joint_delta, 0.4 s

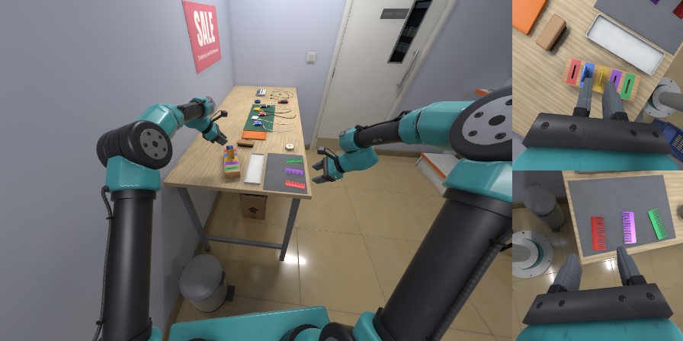R joints 12 21 106 33 38 61, 573 -324 117, 38 55 -75, 92 -27 27, 58. L joints -11 50 58 15 57 100, 805 87 169, 21 -57 -79, -97 -18 -14, 20. Camera 53 -8 626, 74 -7 -67, -9 -100 0

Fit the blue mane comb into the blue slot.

R500500500500499501500 L468391718391300591500
